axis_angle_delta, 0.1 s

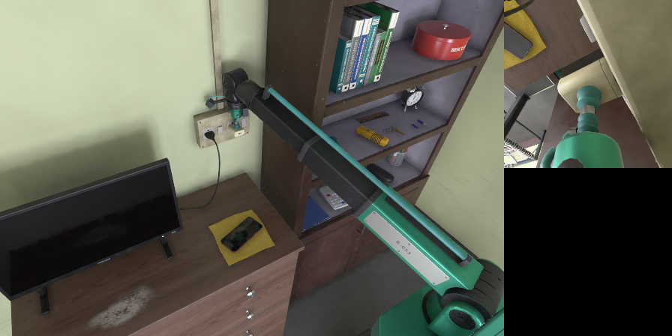R 873 240 311, 0 0 -100, 97 -26 0, 0. Camera -18 688 1035, 63 -37 -68, -49 -87 1

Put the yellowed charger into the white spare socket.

position: 0.0 0.0 0.0; rotation: -0.10 0.82 -0.56 0.5; gripper: 4.0
